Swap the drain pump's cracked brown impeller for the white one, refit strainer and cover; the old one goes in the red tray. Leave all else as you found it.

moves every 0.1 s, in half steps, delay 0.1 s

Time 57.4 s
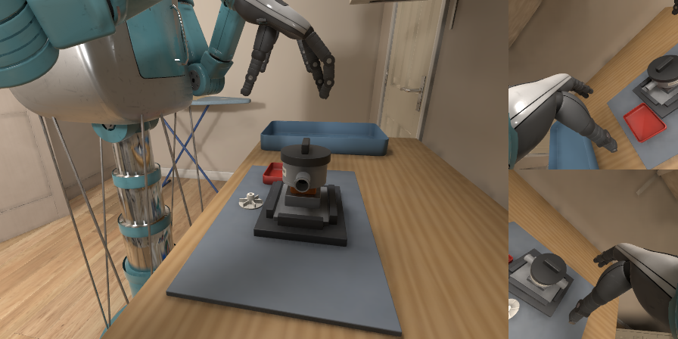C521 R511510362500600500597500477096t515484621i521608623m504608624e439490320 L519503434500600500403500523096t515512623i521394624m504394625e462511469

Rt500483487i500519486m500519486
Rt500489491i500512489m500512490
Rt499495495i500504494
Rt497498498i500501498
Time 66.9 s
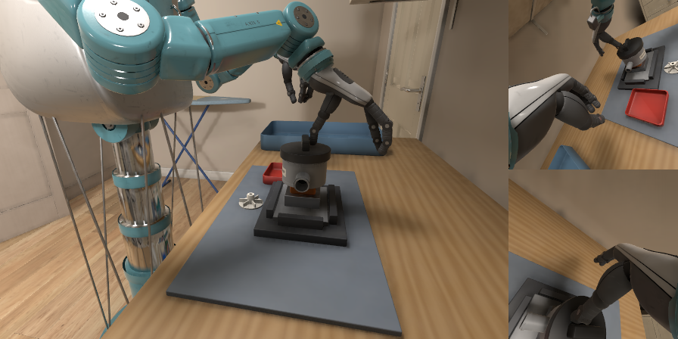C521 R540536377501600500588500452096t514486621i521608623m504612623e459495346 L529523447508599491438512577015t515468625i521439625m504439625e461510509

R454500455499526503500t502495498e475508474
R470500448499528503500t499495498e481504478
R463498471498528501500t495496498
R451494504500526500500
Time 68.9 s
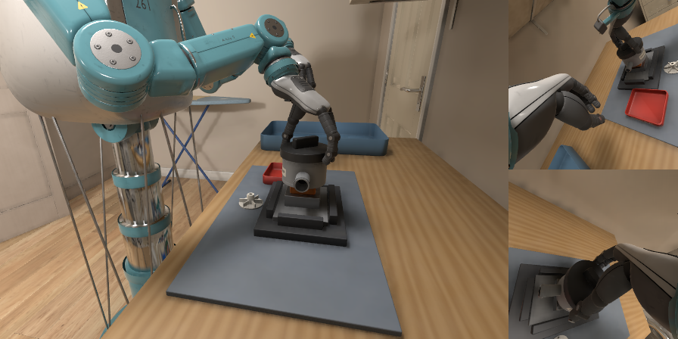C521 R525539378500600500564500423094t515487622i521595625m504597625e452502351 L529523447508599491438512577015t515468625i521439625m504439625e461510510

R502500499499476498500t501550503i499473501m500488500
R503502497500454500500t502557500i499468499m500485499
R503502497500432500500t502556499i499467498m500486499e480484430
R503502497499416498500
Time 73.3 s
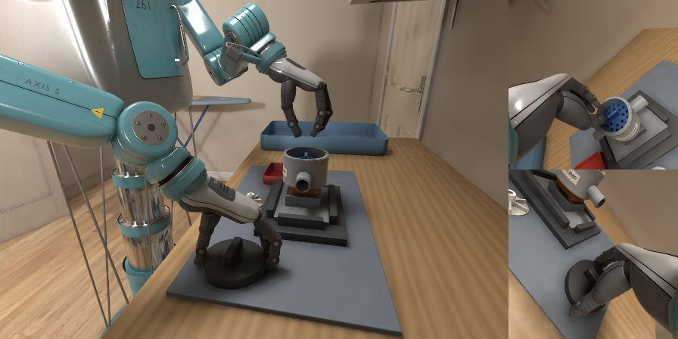C521 R491569337500600500600500502088t517492624i521595626m504596625e410486309 L524531381509599492404510524015t515468625i521439625m504439625e478501462

L495506485508494494500e507482477
hold
Rt499550500 L500500500
hold
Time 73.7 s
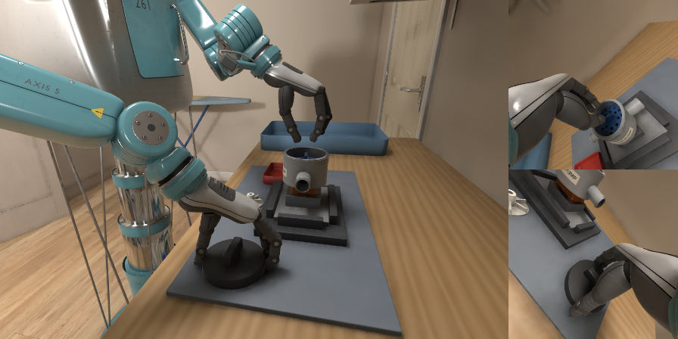C521 R491569337500600500600500502089t517492624i521595626m503596625e410486309 L523532378512599497403513521015t515468625i521439625m504439625e479497457

hold
Rt500525503i499482501m501492500 L500508500
R500502500500502500500t501500500i499500500m500499500 L503516501500502500500e509498505
Rt501499500i500501500m500501500 L503526501e517492508
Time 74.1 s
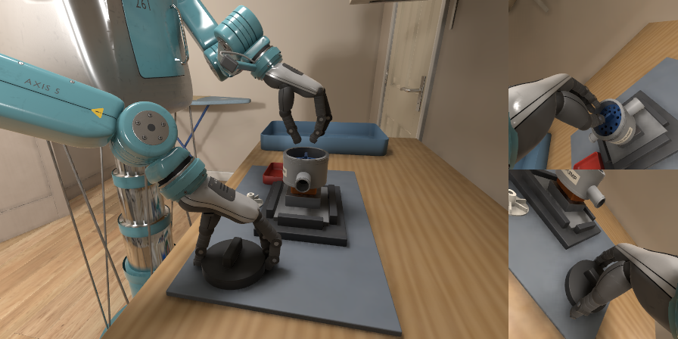C521 R491569337500600500600500502090t516491624i521595626m504596625e410486309 L523533378512599497403512522015t515468625i521439625m504439625e479497457

R500502500501500502500t501499499i500502500m500502500 L504530500500502500500e517490508
Rt500500499i500502500m500503500 L503530501e511494506
R500500500t500498498i500502500m500504500 L500526500e509496505
R500492500t499491495i500511496m500516498 L500520500e508496503
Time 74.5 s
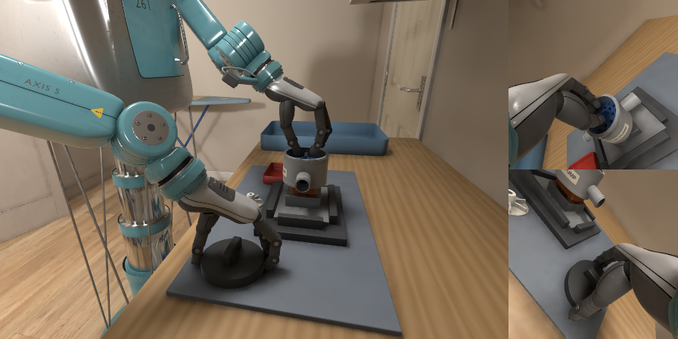C521 R491569337500600500600500501094t517488623i521598626m504596625e410486309 L524539379512599497403512523015t515468625i521439625m504439625e482496458

R503482501t499490495i500512496m500520496 L502514499e507494501
R503470501t499494497i500510496m500512497 L500510500e507494501
R500460500t500499500m501502499 L500506500e507494501
R499444498t500502502m501498500 L501504502e505496502
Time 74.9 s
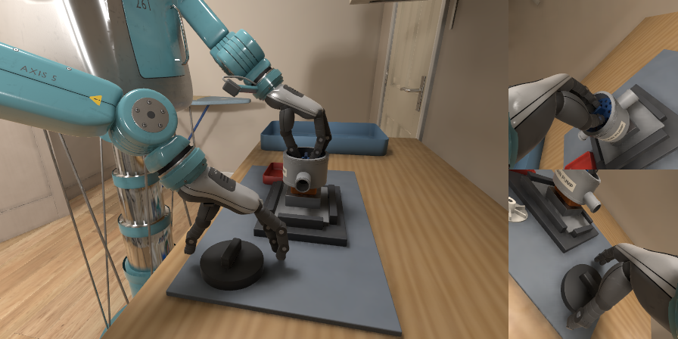C521 R491565338499600500600501501096t516479618i521610622m504614622e410484308 L524542378512599497403512523015t515468625i521439625m504439625e484495459

R500434500t500503502
R502442499
R502458499 Lt500500499
R500478500
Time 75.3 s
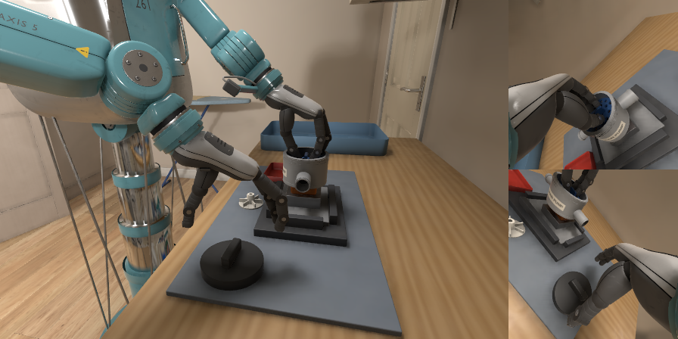C521 R491553337499600500600501501096t516482620i521611621m504612622e408477304 L524542379512599497403512523014t515468625i521439625m504439625e484494459

hold
R500500500 L500502500
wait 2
L500502500500502500500t500497501i500505500m500505500
Le510492502
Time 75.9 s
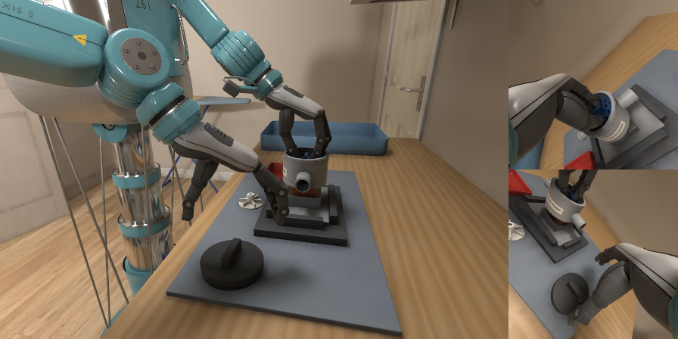C521 R491551338499600500600501501096t516482620i521611621m504612622e408476303 L524542379512599497403512523014t515468624i521439625m504439625e484494459

Lt500496501i500505500m500505500
Lt500495500i500504500m500506500e511490500
Lt500494500i500500499m500500499
Lt500494499m500499499e511490500
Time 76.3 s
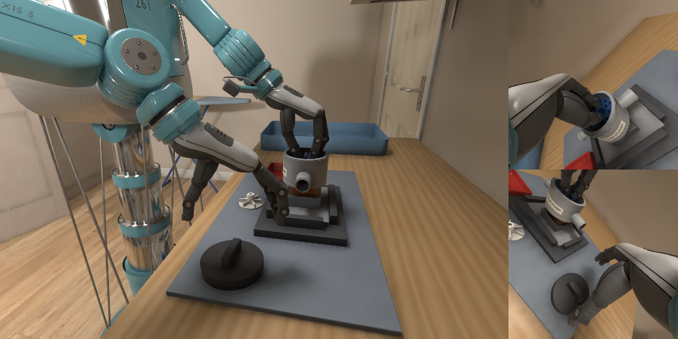C521 R491551338499600500600501501096t516482620i521611621m504612622e408475303 L524542379512599497404512524004t515463625i521444626m504445626e486492459

L500502500i500504499m500503499
Lt501491496i499511497m500508498
Lt502484493i499515495m500510496
Lt502481492
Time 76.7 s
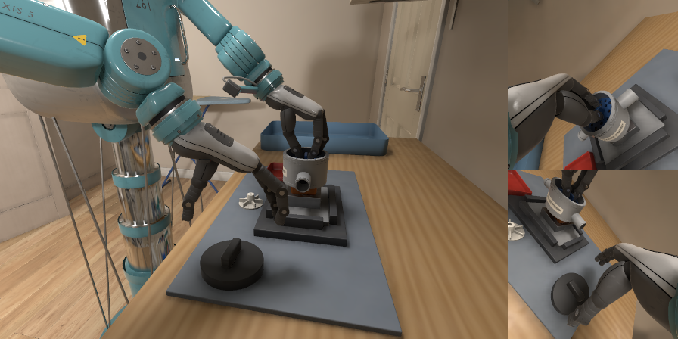C521 R491551338499600500600501501096t516482620i521611621m504612622e408476303 L524542379512599497404512524001t515462624i521445625m504446625e488491459

Lm501507497
Rt504503501i501503499
Rt534525503i502507496m500507499
Rt558557492i503519488m500517495
Rt554584471i505528479m500527491
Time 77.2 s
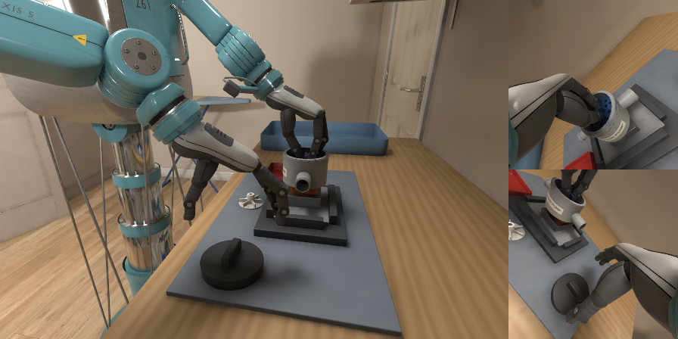C521 R491551338499600500600501501096t525488622i522614620m504614622e408476303 L524542379512599497404512524001t515461624i521446625m505446625e488491459

Rt516593455i504522483m500531483
Rt487569462
Rt478538478i501503496m500512490
Rt489512493i499498502m500503497
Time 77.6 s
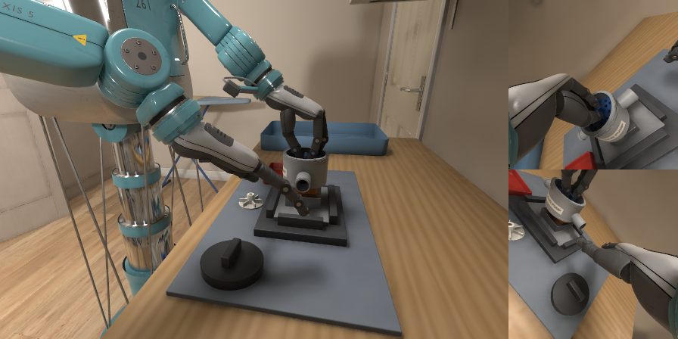C521 R491551338499600500600501501042t574588583i526641601m504648607e408476303 L524542379512599497404512524001t515461624i521446625m505446625e488491459

Rt494496505i493477518m499479515
Rt491480512i490446528m499430520
Rt481466512i493420521m501401488
Rt470457501i497431507m503419458
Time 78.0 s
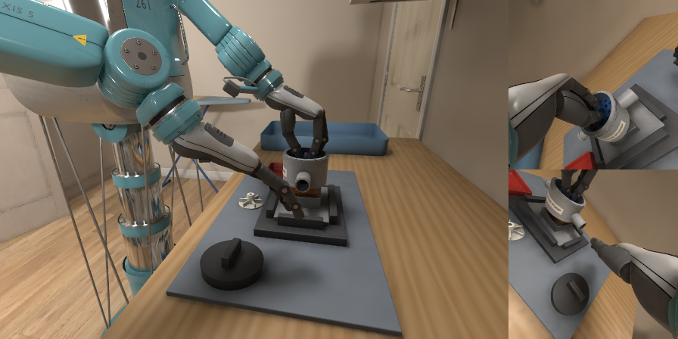C521 R491551338499600500600501501013t558594583i520618618m503624621e408476303 L524542379512599497404512524001t515461624i521446625m505446625e488491459

Rt471463493m502461456
Rt480475492i501485497m501491478
Rt491490496i500498499
Rt497498498i500497499m500500495
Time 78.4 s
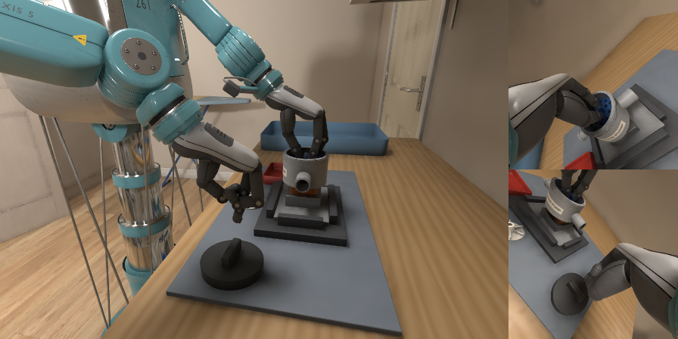C521 R491551338499600500600501502000t526548584i516552626m506544580e408476303 L524542379512599497404512524001t515461624i521446625m505446625e488491459

Rt501516509m500496506
Rt502516509i500499500m499505512
Rt500503515m499507514
Rt498482521m499510514
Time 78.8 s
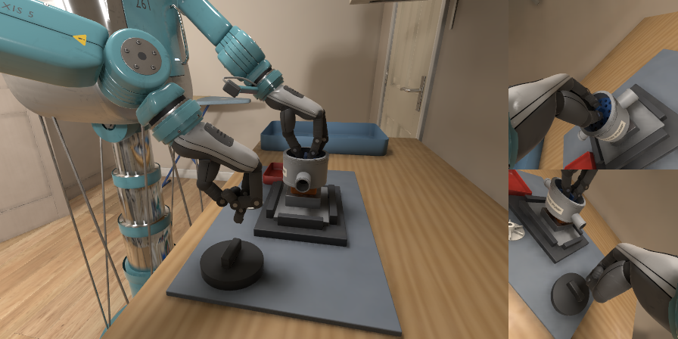C521 R491551338499600500600501501000t524553589i515558627m505542584e408476303 L524542379512599497404512524001t515461624i521446625m505446625e488491459

Rt496478520m500512513
Rt496478518m500513513
Rt497483512m500515511
Rt498489509m500517510
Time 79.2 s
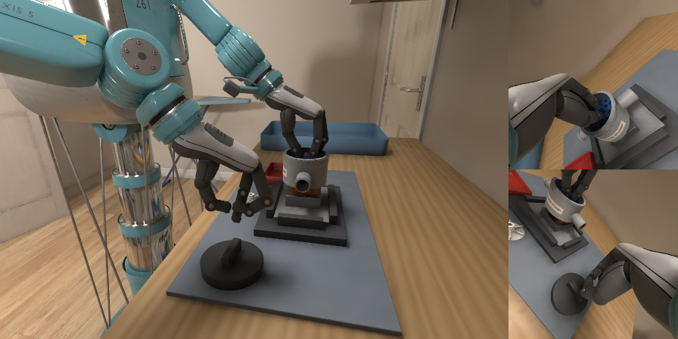C521 R491551338499600500600501501005t521534612i517550625m505557601e408476303 L524542379512599497404512524001t515461624i521446625m505446625e488491459

Rt499492506m500518508
Rt499491505m500520507
Rt499492504m500521505
Rm500519503
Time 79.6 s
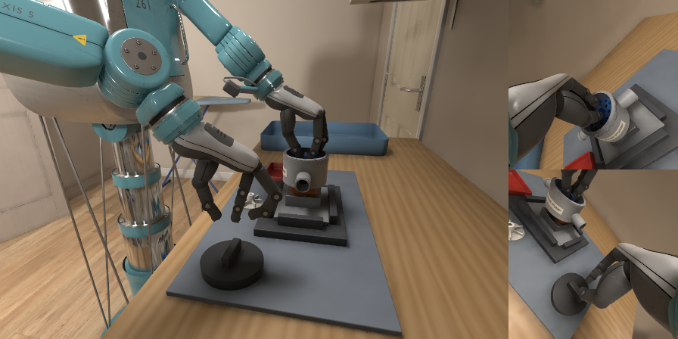C521 R491551338499600500600501501029t519521622i517550625m505579613e408476303 L524542379512599497404512524001t515461624i521446625m505446625e488491459

Rm500515503
Rm500511503 L500500500
Rm500508503 L500494500
Rm500508502 L500486500e512490501
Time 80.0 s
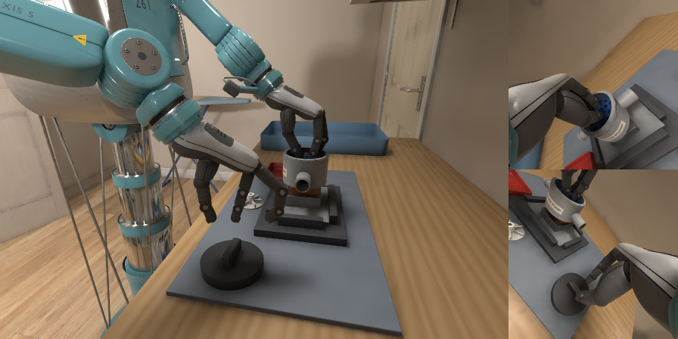C521 R491551338499600500600501501045t518515625i517550625m505600618e408476303 L524542379512599497404512524001t515461624i521446625m505446625e488491459

Rm500508502 L500478500e518482501
Rm500508501 L500474500e520480500
Rm500508501 L500468500e521476502
Rm500508501 L502462504e521478504
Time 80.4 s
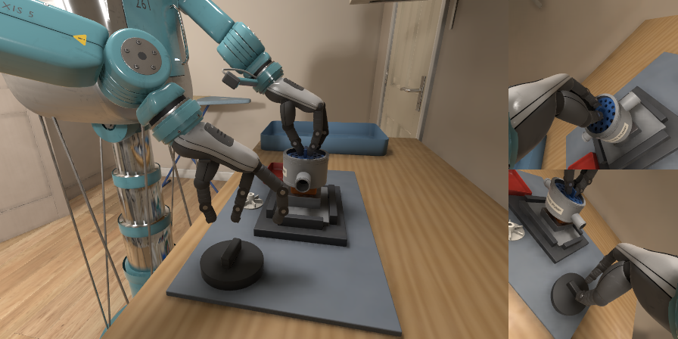C521 R491551338499600500600501501050t518515625i517550625m505611621e408476303 L524538379512599497404512524001t515461624i521446625m505446626e491488460

Rm500508500 L507456515
Rm500508499 L512458532501502502500
Rm500508499 L521464561503512501500
R501496502 L530474585504520498500
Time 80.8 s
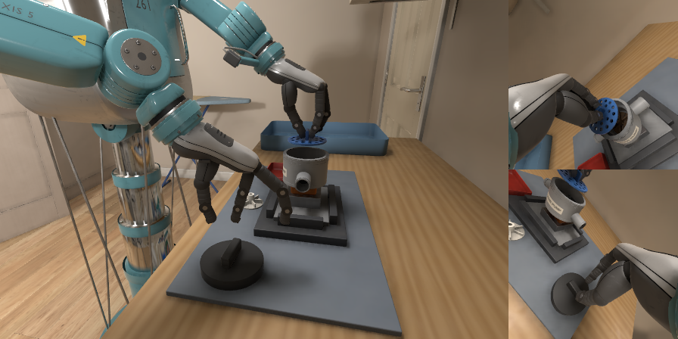C521 R491551337499600500600501501055t518515625i517550625m505621621e408476303 L525530382512599497404512524001t515461624i521446625m505446626e495485463

R504480505500502500500 L533486599502522499500e533488617
R509458509499506498500 L533498603503524501500e524484621
R513436514499508498500 L533506603504524500500e512482620
R521424521500508500500 L534512601504524500500e501480616
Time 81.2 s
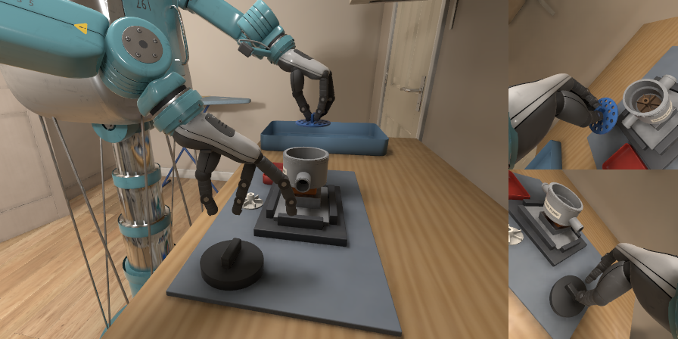C521 R492547338500600500600500499058t518515625i517550625m505627621e409474302 L531526401512599497409512539001t515461624i521446625m505446626e502482487

R533422535500508500500 L534522601503524501500e492478609
R548430553500508500500 L533534599503524501500e482480602
R561454567500508500500 L532544595503522501500e477480591
R569480576500510500500 L530550592502522499500e478480578
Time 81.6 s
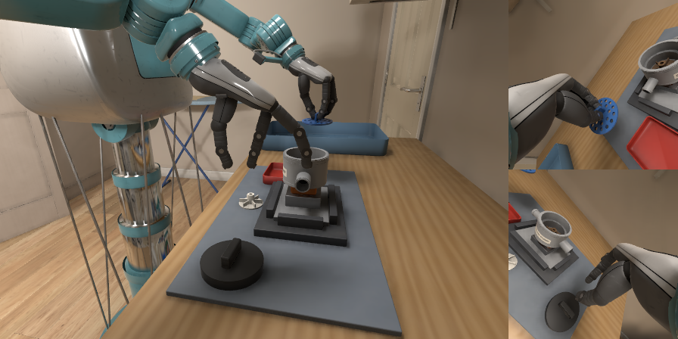C521 R499531346500600500600500493058t518515625i517550625m505627621e415476303 L539531423512599497417511555001t515461624i521446625m505446626e500478510

R574496581500510500500e598558563 L530552592502524499500
R574500581500508500500 L529552590504524500500
R573508579497508499500 L528548582504524500500
R569520576499508498500 L522542569500522500500
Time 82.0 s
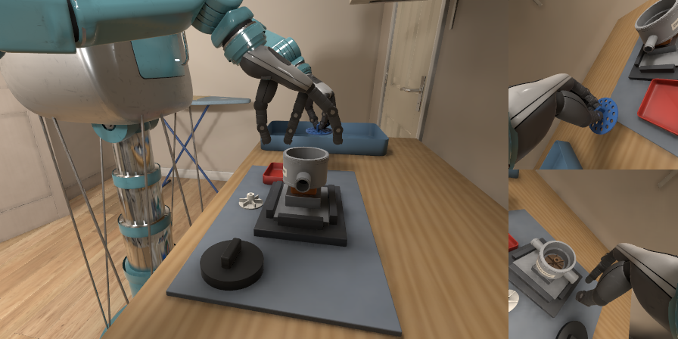C521 R514528362500600500599500487058t518515625i517550625m505627621e435488316 L545541442512599498428510569001t515461624i521446625m505446626e496474525

R554526561499508498500 L517532554494516505500
R537526543500510500500 L515522539488510508500
R525524526500508500500 L510510522
R516520517501506497500 L503502507496502502500
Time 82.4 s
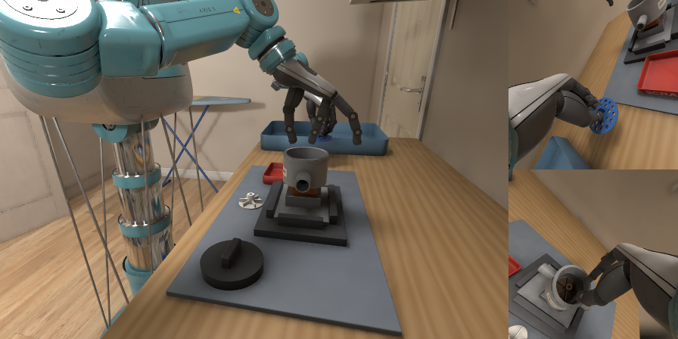C521 R526533375500600500598500480058t518515625i517550625m505627621e448494331 L549549454508599493437511577001t515461624i521446625m505446626e495469529

R509510509
hold
R500500500
hold
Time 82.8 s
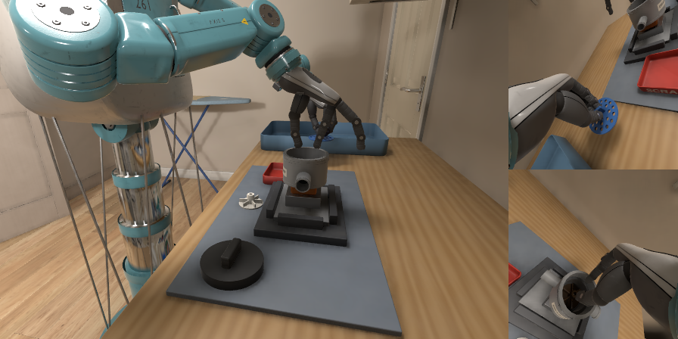C521 R528536378501600500597499478058t518515625i517550625m505627621e449495334 L549549455508599491437512577001t515461624i521446625m505446626e495468530

hold
R497508499
R495518498499500503500
R495528498
R498532501
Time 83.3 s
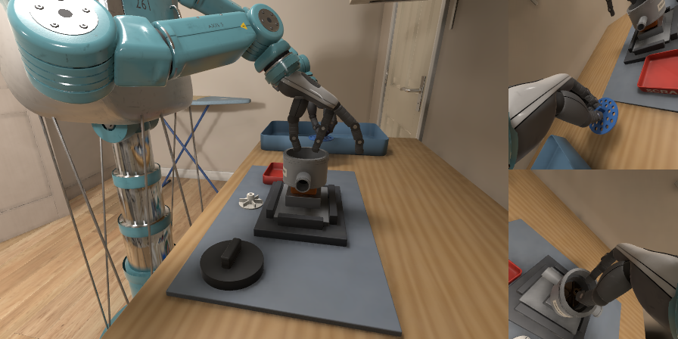C521 R527538378500600500597500478058t518515625i517550625m505627621e449496334 L549549455508599491438512577001t515461624i521446625m505446626e495468530

R498536501
R498534501
R500526500
R500520500
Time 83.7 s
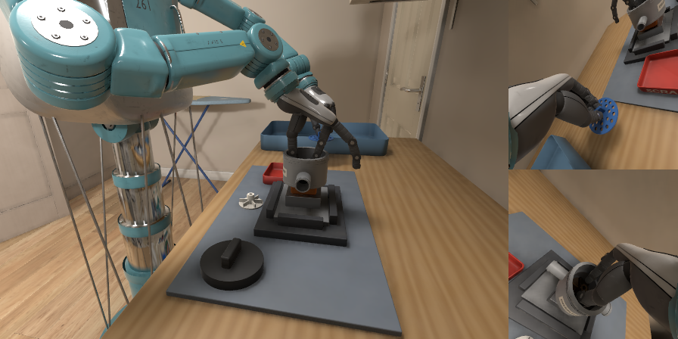C521 R527545378500600499597500478058t518515625i517550625m505627621e447498335 L549549455508599491438512577001t515461624i521446625m505446626e495468529

R498514501
R496510500
hold
R500502500
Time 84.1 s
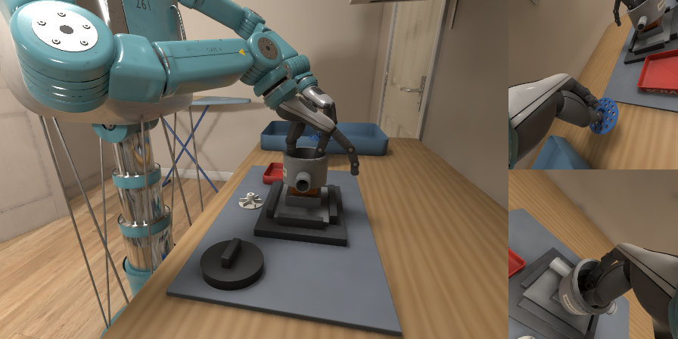C521 R527548378500600500597500478058t518515625i517550625m505627621e446499336 L549549455508599491438512577001t515461624i521446625m505446626e495468529

hold
hold
hold
Rt501506500
Rt499504500
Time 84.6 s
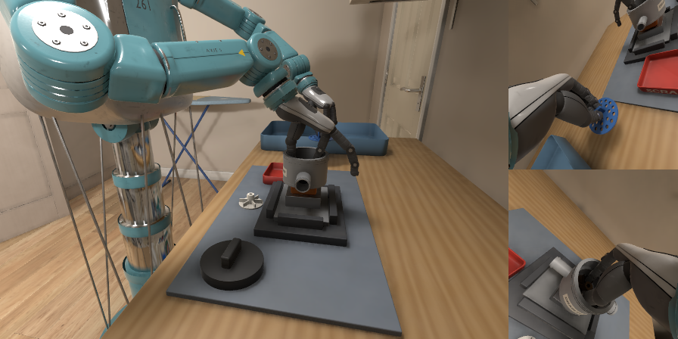C521 R527548378500600500597500478058t518515625i517550625m505627621e446499336 L549549455508599491438512577001t515461624i521446625m505446626e495468529

Rt499504500
Rt500504500
Rt500504500
Rt501504500
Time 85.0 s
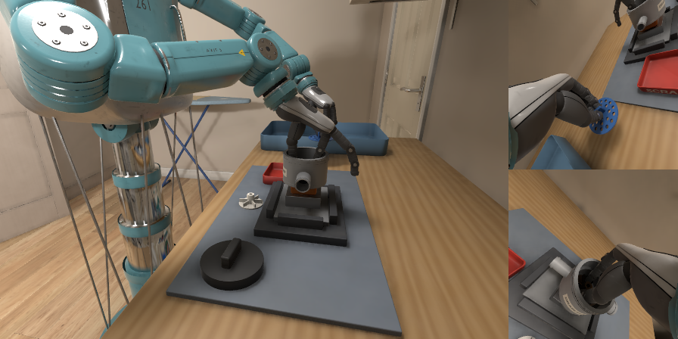C521 R527548378500600500597500478053t518520625i517550625m505627621e446499336 L549549455508599491438512577001t515461624i521446625m505446626e495468529

Rt500505500
Rt500505500
hold
Ri500499500
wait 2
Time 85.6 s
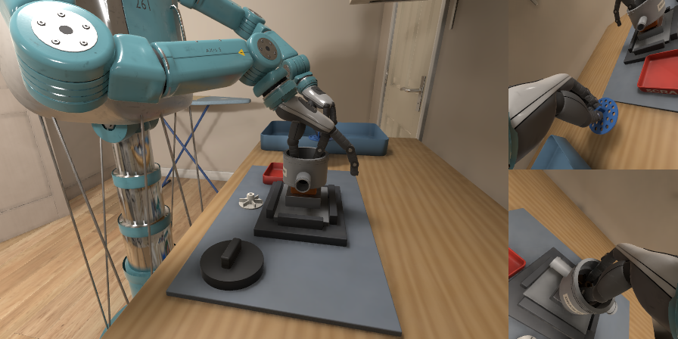C521 R527548378500600500597500478051t518523625i517550625m505627621e446499336 L549549455508599491438512577001t515461624i521446625m505446626e495468529

R502490499
R500478500e507488490
R500464500
R500454500
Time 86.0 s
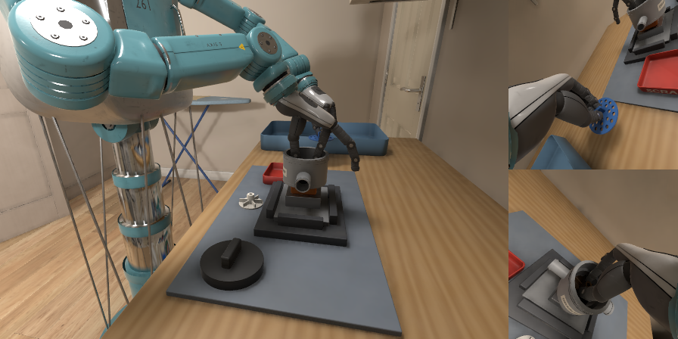C521 R527545378500600499597500478050t518524625i517551625m505627621e447498335 L549549455508599491437512577001t515461624i521446625m505446626e495468529

R500436500
R500426509
R498444545 Lt503481492i499511496m500508496
R496470583
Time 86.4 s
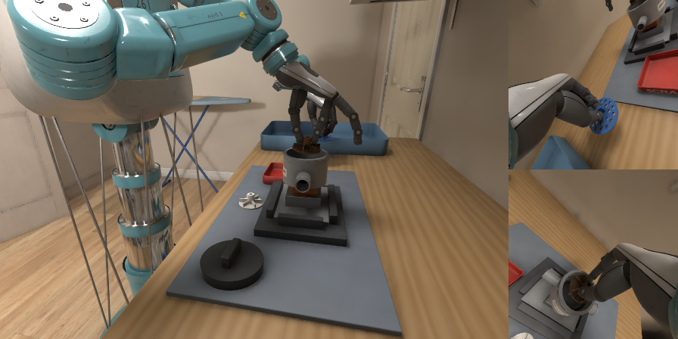C521 R527531379500600500597500477050t518524625i517551625m505627621e450495334 L549549455508599491438512577001t515461624i521446625m505446626e495468529

R492490604e538510566
R493496606
R493500606
R493504606
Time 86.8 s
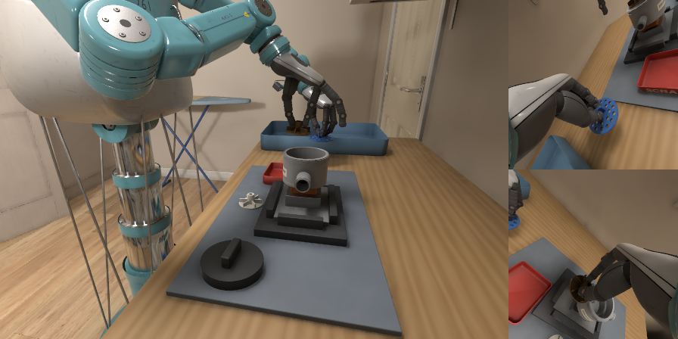C521 R525529401500600499597500477050t518524625i517551625m505627621e457496347 L549549455508599491437512577000t516461624i522446625m504446625e495468530

R492520600
R494542588502498499500
R495570557e491512543
R496590526e484514523
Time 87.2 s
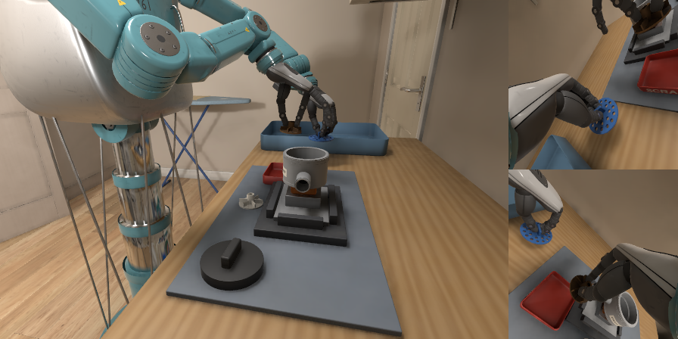C521 R524536421500600500598500478050t518524625i517551625m505627621e460498364 L549549455508599491437512577000t516461624i522446625m504446625e495468530

R499588507e482516513
R498574501e484514509
R500554500
R499538498
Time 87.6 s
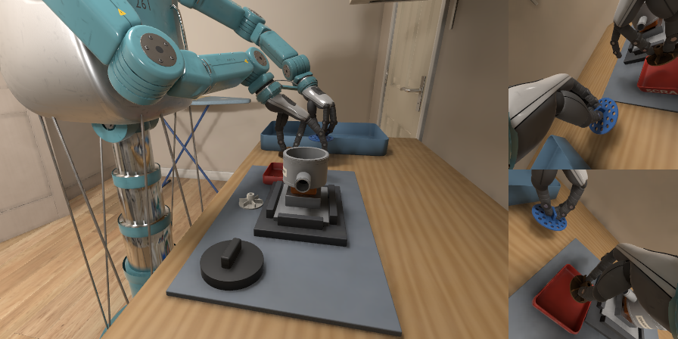C521 R524553422500600500598500478050t518524625i517551625m505627621e457501367 L549549455508599491438512577000t516461624i522446625m504446625e495468529

R499520498
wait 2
R500500500
hold
R500512500
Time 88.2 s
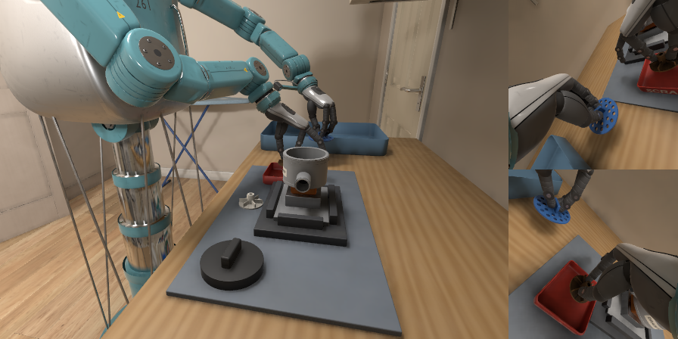C521 R524556422500600500598500478050t518524625i517551625m505627621e456502368 L549549455508599491437512577000t516461624i522446625m504446625e495468529

R499530503e501500506
R497540503e505498506
R498536501500502500500e507496506
R500526500e506496504
